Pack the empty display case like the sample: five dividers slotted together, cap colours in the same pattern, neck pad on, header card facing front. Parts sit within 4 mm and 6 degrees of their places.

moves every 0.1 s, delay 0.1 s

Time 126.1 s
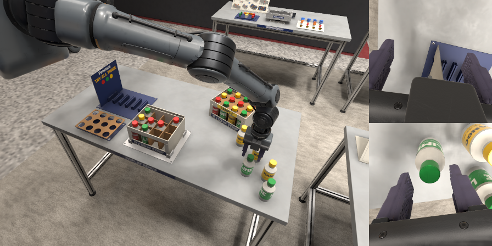C544 R565679387500600500589500454050e511561365 L401640582504600505592498460094e367608501

hold
R500506501500500500460
R500511502500500500460
R500508502500500500460
hold
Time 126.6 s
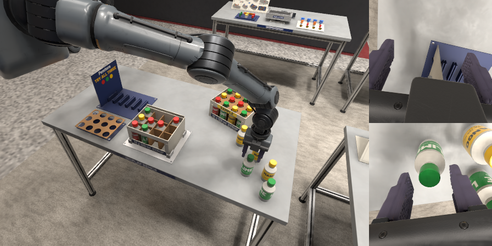C544 R565682387499600500589501454050e510564368 L401640582504600505592498460094e367608501

hold
hold
R500500500500500500460
R500500500500500500471
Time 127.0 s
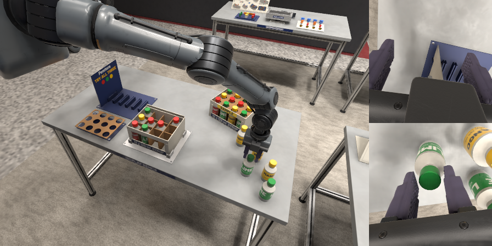C544 R565682387500600500589500454027e510564367 L401640582504600505592498460094e367608501

R500499500
R500495500
R500486500
R500475500
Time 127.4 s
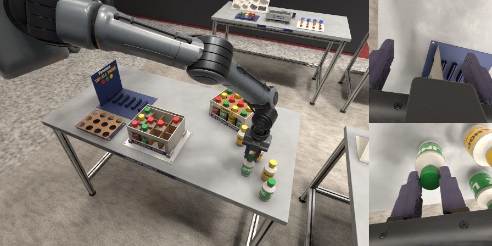C544 R565681387500600500589500454027e511562366 L401640582504600505592498460094e367608501

R496461502
R490452504
R481451506
R472455509
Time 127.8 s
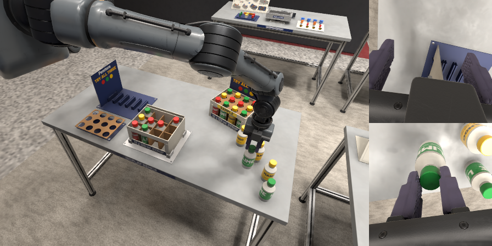C544 R562663388500600500589500454027e510549353 L401640582504600505592498460094e367608501

R463464513
R456473515
R451483517
R448491517e497496489
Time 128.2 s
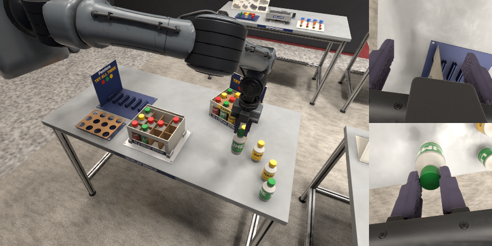C544 R545649395500600500589500454027e507544342 L401640582504600505592498460094e367608501

R447496518e499498496
R447499518e500498499
R448500517
R448500517
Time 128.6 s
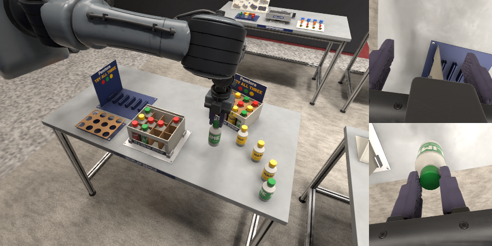C544 R522647404500600500589500454027e507543341 L401640582504600505592498460094e367609501

R447500517
R447500518500500500500
R448501518
R449502518e508503534
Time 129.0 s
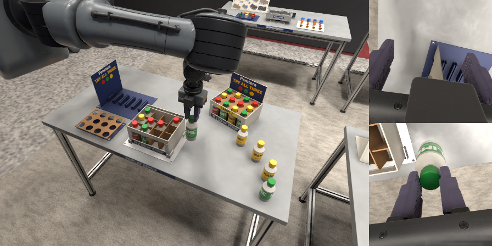C544 R499647412501600500589499454027e510545349 L401640582504600505592498460094e367609501

R452505516e507505537
R458507514e505508536
R471509510e503507528
R483509506
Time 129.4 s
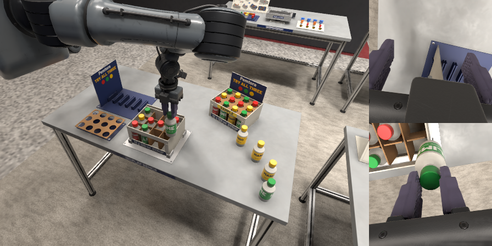C544 R480650420500600500589500454027e513548364 L401640582504600505592498460094e367609501

R493505502
R498502500
hold
hold
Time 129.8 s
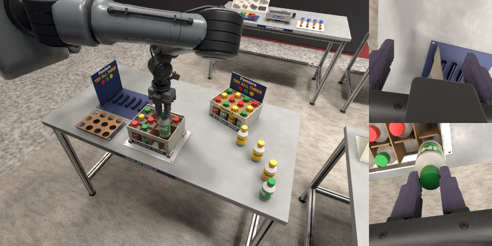C544 R477652421500600500589500454027e513549367 L401640582504600505592498460094e367609501

R501500500
R501502500
R501505500
R500508500
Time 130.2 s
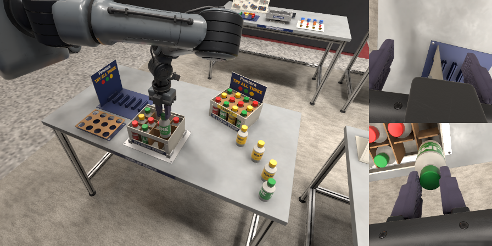C544 R477654421500600500589500454027e513549367 L401640582504600505592498460094e367609501

R500510500
R500512500
R500520500
R500528500
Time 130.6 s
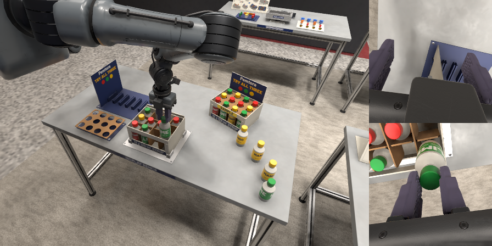C544 R477660421500600500589500454027e513553368 L401640582504600505592498460094e367609501

R500536500
R500539500
R500533500
R500523500e497510508
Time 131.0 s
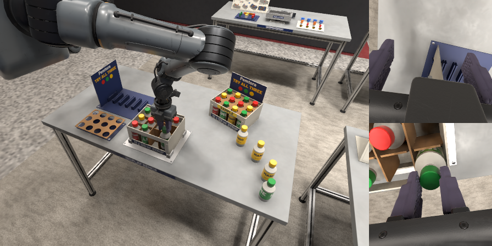C544 R477676421500600500589500454027e511561372 L401640582504600505592498460094e367609501

R500514500
R500506500
R500502499
hold
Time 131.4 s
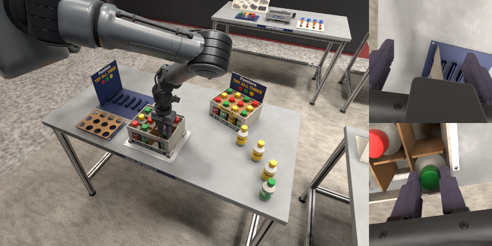C544 R477680421500600500589500454027e511563373 L401640582504600505592498460094e367608501

hold
hold
R500500500500500500523
hold
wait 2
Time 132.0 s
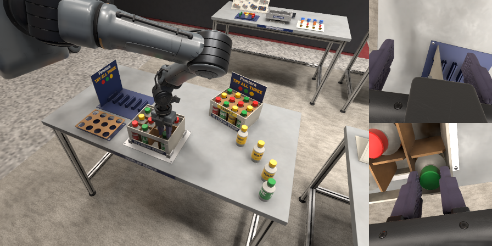C544 R477680421500600500589500454041e511563373 L401640582504600505592498460094e367608501

hold
hold
R503495500500501500500
R508487501501502500500
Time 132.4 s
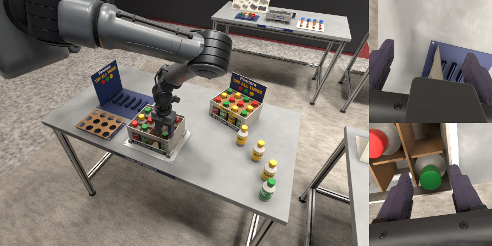C544 R477679421500600500589500454050e511562373 L401640582504600505592498460094e367608501

R520483503502504499500
R535483506502508498500
R546487507502510498500
R551492508503511498500
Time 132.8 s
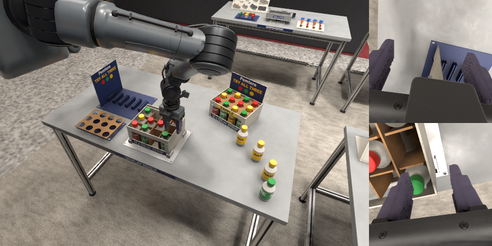C544 R492672423503600503583499444050e512557366 L401640582504600505592498460094e367608501

R552496508504512498500
R551498508503512498500
R552498508503512498500e501495499
R552499508503512497500e501496502
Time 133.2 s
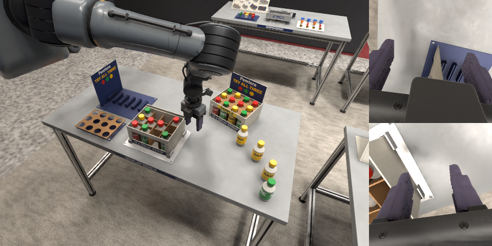C544 R515671425506600507572500430050e512554363 L401640582504600505592498460094e367609501

R552500507503511496500e501498505
R552500508503511497500e500502506
R552500507503512497500e500504509
R553501507502512496500e500504515
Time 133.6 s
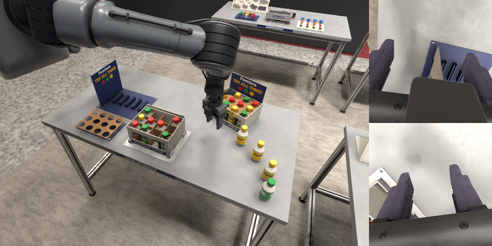C544 R538671427513599509558500418050e512555366 L401640582504600505592498460094e367608501

R552502507502512496500e500506519
R552503507502512497500
R548506506502511497500
R542510506502509496500
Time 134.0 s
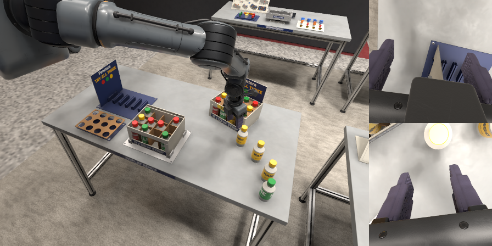C544 R561673429519598509543500410050e512559376 L401640582504600505592498460094e367609501

R531513504501507497500
R518514503501504498500
R508511502
R503505500
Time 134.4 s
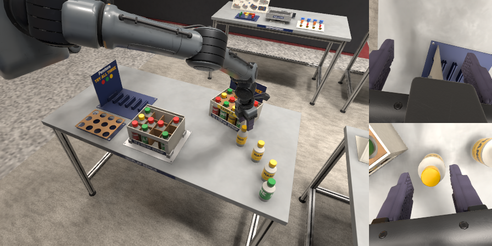C544 R570678430522597509536501407050e510565384 L401640582504600505592498460094e367609501

hold
hold
hold
R499506501500501500460
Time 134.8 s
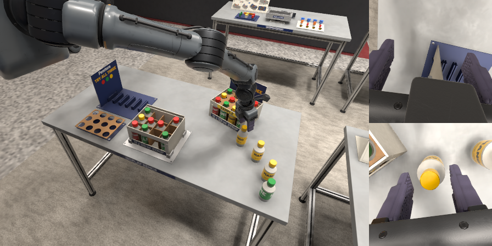C544 R570678430522597509536500407050e510566384 L401640582504600505592498460094e367609501

R499511502500501500460
R499509502500500500460
hold
hold
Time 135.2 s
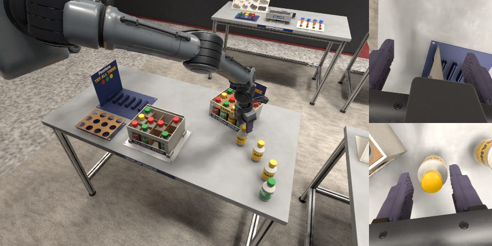C544 R570682431523597509536500407042e508568387 L401640582504600505592498460094e367609501

R500500500500500500460
R499500500500500500472
hold
R500499500
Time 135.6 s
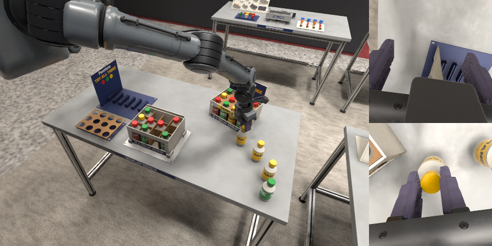C544 R570682431523597509536500407027e509568386 L401640582504600505592498460094e367609501

R501496500
R501486500
R500474500
R497460499500499500500
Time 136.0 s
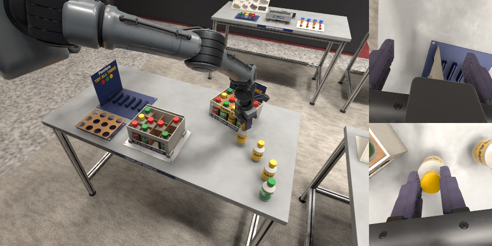C544 R570676431523597509536500407027e510564383 L401640582504600505592498460094e367609501

R492451499500498500500
R484449499499497501500
R475452499499495501500e504468470
R464460498500493500500
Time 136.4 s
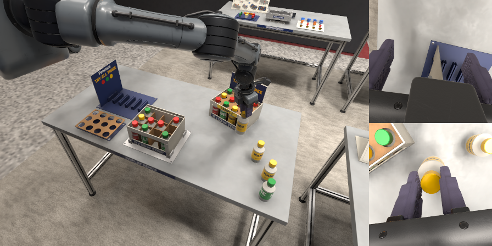C544 R563654431522597510540500409027e513550370 L401640582504600505592498460094e367608501

R455470497500491500500
R449481496500490501500
R446488497500489501500
R444494497500489501500
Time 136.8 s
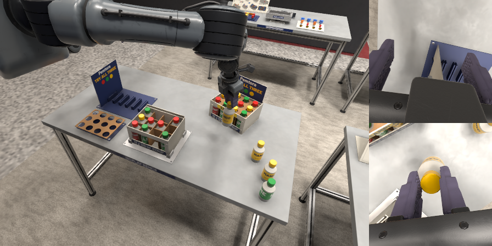C544 R542644430521597513553500415027e512544356 L401640582504600505592498460094e367608501

R443498497500489501500
R443501496500488501500
R444501496500488500500e498500495
R444500496499489500500e501499500
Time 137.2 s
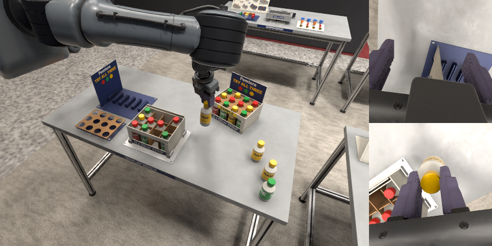C544 R517644429518597517567500426027e510545351 L401640582504600505592498460094e367609501

R444499497500489501500e500501503
R444501497500489501500e501503508
R444502496500489500500e503503514
R444502496500489500500e502507520
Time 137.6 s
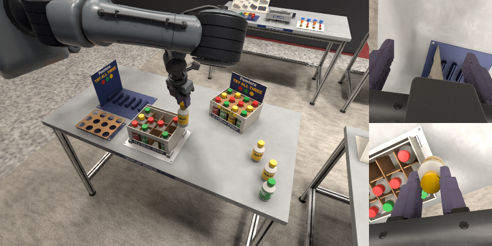C544 R492644429516597519579500438027e511545355 L401640582504600505592498460094e367609501

R445504497500489501500e503509525
R449508497500489501500
R457512497500491500500
R471514498499494500500
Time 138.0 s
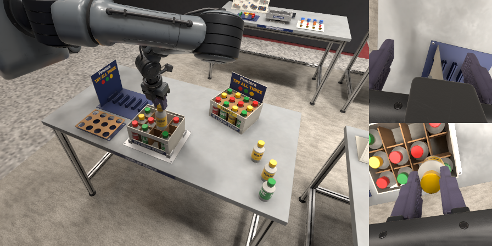C544 R470648428512597522587500451027e513551367 L401640582504600505592498460094e367609501

R485513499
R495508499500499501500
hold
hold
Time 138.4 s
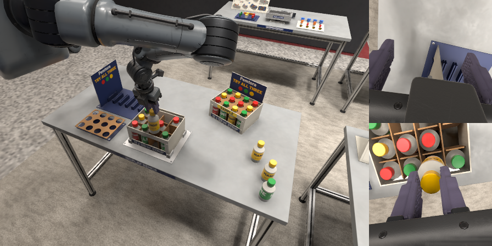C544 R466652428511597521589500454027e513554370 L401640582504600505592498460094e367609501

hold
R500500501500500499500
R500502501
R500505501
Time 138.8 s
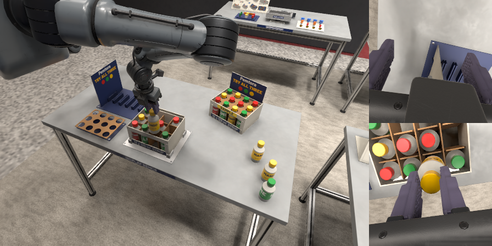C544 R466652429512597521589500454027e513554371 L401640582504600505592498460094e367609501

R501508500
R501510500
R500512500
R499520500
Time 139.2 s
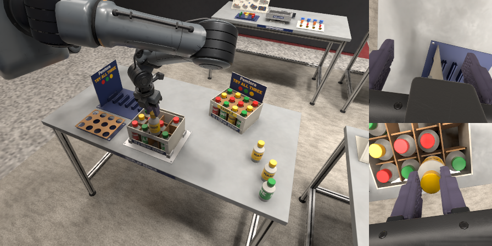C544 R466657429512597521589500454027e512557371 L401640582504600505592498460094e367609501

R500529500
R500535500e496517501
R500538500e495517504
R500533499e496515502
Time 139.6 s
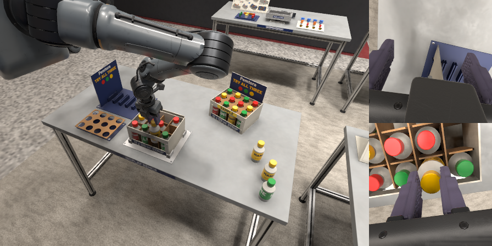C544 R466672429512597521589499454027e510564372 L401640582504600505592498460094e367609501

R500524499e496512502
R501514500e498507502
R500507501
hold
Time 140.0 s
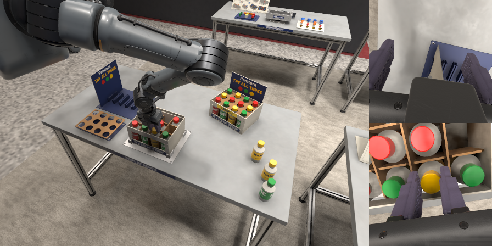C544 R466679429512597521589500454027e509568373 L401640582504600505592498460094e367609501

hold
hold
R500500500500500500523
hold
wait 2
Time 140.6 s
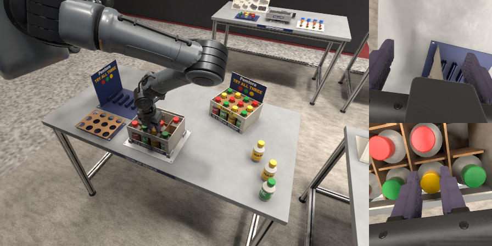C544 R466680429512597521589500454037e509568373 L401640582504600505592498460094e367609501

hold
hold
R502494499
R505483499500501500500
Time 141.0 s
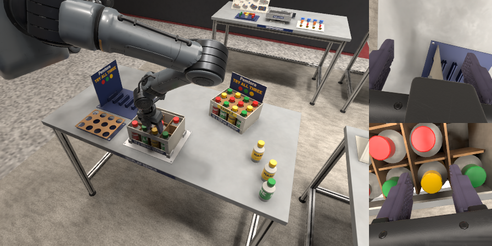C544 R466679429512597521589500454050e509568372 L401640582504600505592498460094e367609501

R516475498500504500500
R532471496500507500500
R545475493500510500500
R551483492500511500500
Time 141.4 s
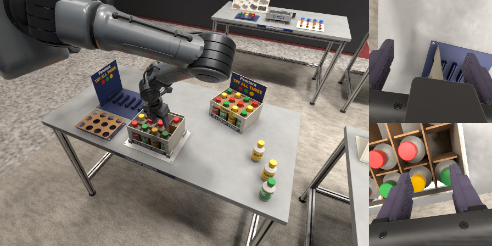C544 R479667426514597520584500445050e511559361 L401640582504600505592498460094e367609501

R554491492500512500500e499481472
R556496492500512500500
R557498492500512500500
R555500491500512500500
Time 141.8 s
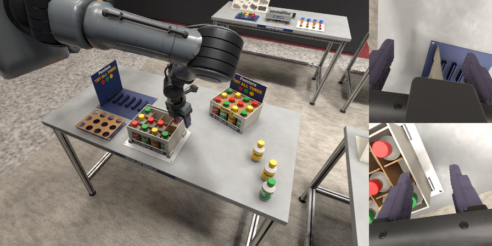C544 R503665421517597518573500431050e509552351 L401640582504600505592498460094e367608501

R556500491500513500500
R556500491500513500500
R556499492500512499500
R556500491500512499500
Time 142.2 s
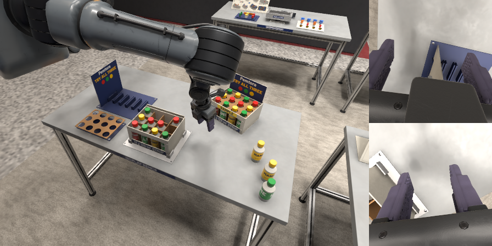C544 R527665417520597514558500419050e508551347 L401640582504600505592498460094e367609501

R556500491500512500500e503496509
R555500491500512500500e504499514
R556499493500512500500
R555502491500512500500
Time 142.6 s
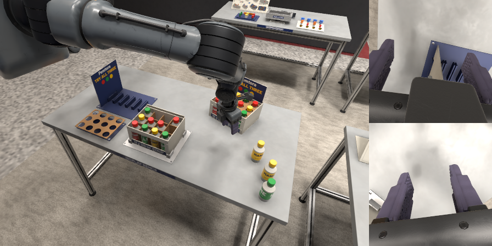C544 R552665412522597510542500409050e510551352 L401640582504600505592498460094e367609501

R555505491500512499500
R554509492500512499500
R548516493499511500500
R540523494500509500500
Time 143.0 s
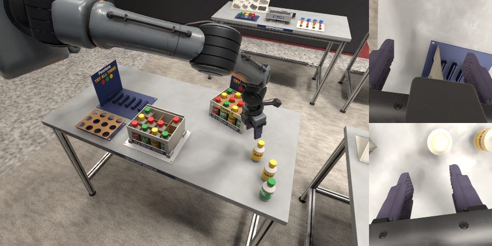C544 R575669407523597506525500403050e512557366 L401640582504600505592498460094e367609501

R527526496500506499500
R513523497
R505515500500501499500
R501506500
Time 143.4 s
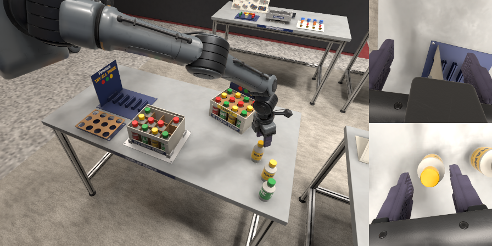C544 R583678405523597505519500402050e510567378 L401640582504600505592498460094e367609501

hold
hold
hold
R500507501500500500460
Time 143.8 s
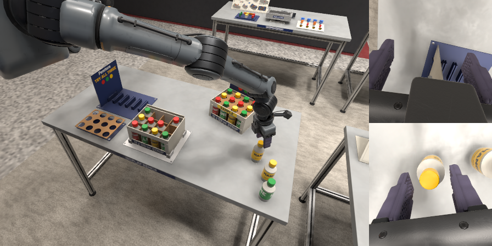C544 R583678405524597505519500402050e510567377 L401640582504600505592498460094e367609501

R500512502500500500460
R499509502500500500460
R500502501500500500460
R501499500500500500470
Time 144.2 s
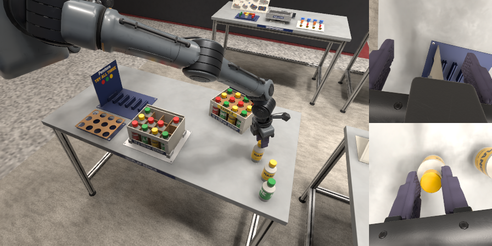C544 R583682406524597505519500402027e508571381 L401640582504600505592498460094e367609501

hold
hold
hold
R500498500
R500495500
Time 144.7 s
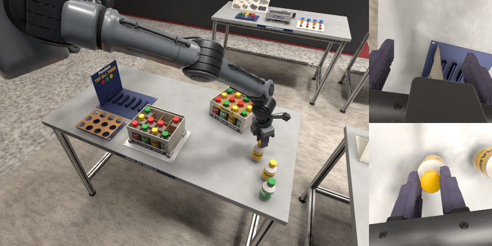C544 R583682406524597505519500402027e508570380 L401640582504600505592498460094e367609501

R500486500
R500476500
R497463501500499500500
R491454503500498500500
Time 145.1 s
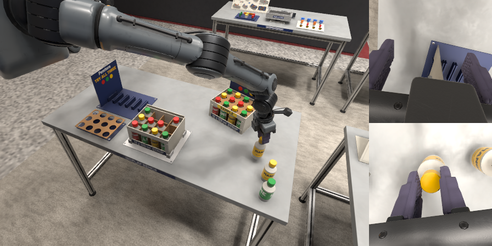C544 R582671406524597505520500402027e511561373 L401640582504600505592498460094e367609501

R483451507500496500500e507461469
R475455510500494501500e503468471
R466464514500493501500e500477474
R459473517500491501500
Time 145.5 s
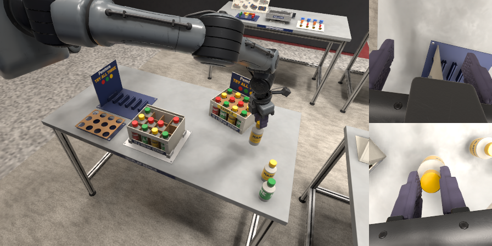C544 R572652411524597507527500404027e512547359 L401640582504600505592498460094e367609501

R454482519500490500500
R451489520500489500500
R449496520500489501500
R450499521500489501500
